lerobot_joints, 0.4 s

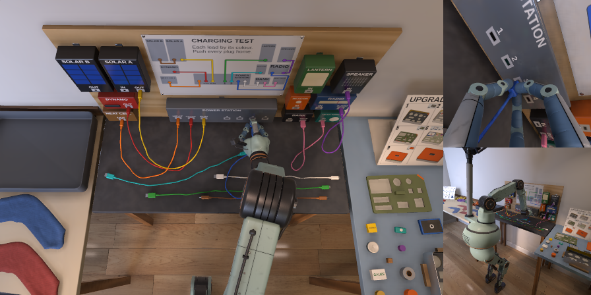R joints 10 53 104 -22 -57 66, 668 -45 846, 93 15 -33, 31 -81 49, 9, tips 0 -16 146, 5 2 141, -14 8 145. Torso joints 263. Base. Camera 178 31 1877, 35 2 -94, 9 -100 1
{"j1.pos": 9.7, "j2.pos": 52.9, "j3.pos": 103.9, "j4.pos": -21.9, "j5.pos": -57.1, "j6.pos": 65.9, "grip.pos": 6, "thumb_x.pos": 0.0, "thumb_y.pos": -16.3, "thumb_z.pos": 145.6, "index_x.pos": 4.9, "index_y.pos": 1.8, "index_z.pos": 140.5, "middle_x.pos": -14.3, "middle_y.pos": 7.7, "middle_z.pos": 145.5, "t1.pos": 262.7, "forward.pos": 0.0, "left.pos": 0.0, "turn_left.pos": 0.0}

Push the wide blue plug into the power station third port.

{"j1.pos": 8.3, "j2.pos": 52.7, "j3.pos": 102.5, "j4.pos": -18.3, "j5.pos": -54.5, "j6.pos": 65.5, "grip.pos": 0, "thumb_x.pos": -1.0, "thumb_y.pos": 1.2, "thumb_z.pos": 136.0, "index_x.pos": -2.9, "index_y.pos": -2.2, "index_z.pos": 135.6, "middle_x.pos": 4.7, "middle_y.pos": -10.1, "middle_z.pos": 130.6, "t1.pos": 262.7, "forward.pos": -0.1, "left.pos": 0.1, "turn_left.pos": 0.0}
